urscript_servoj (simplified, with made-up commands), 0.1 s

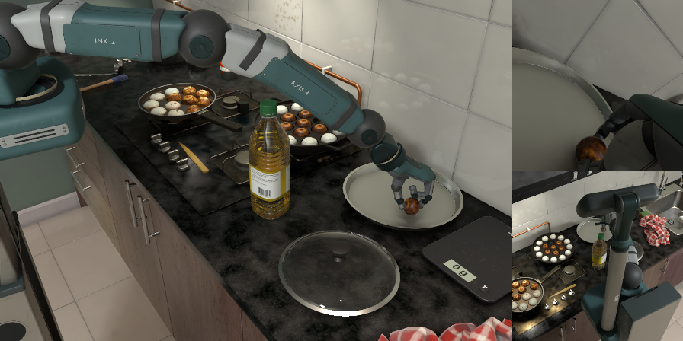R joints 25 86 42 12 0, 761 -309 42, 4 -2 -100, 91 -42 5, 11, tips 15 29 124, 16 67 125, 6 43 70. Torso joints 871. Base. Camera 95 -955 708, 35 76 -55, 90 -43 -3
servoj([0.4348, 1.5040, 0.7300, 0.2166, -0.0036])
rq_move(225)
set_thumb([0.015, 0.029, 0.124])
set_index([0.016, 0.067, 0.125])
set_middle([0.006, 0.043, 0.070])
set_torso([0.871])
set_base([0.000, 0.000, 0.0000])

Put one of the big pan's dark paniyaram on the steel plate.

servoj([0.4348, 1.5029, 0.7317, 0.2159, -0.0037])
rq_move(213)
set_thumb([0.015, 0.024, 0.124])
set_index([0.016, 0.070, 0.125])
set_middle([0.006, 0.043, 0.072])
set_base([0.000, 0.000, -0.0005])
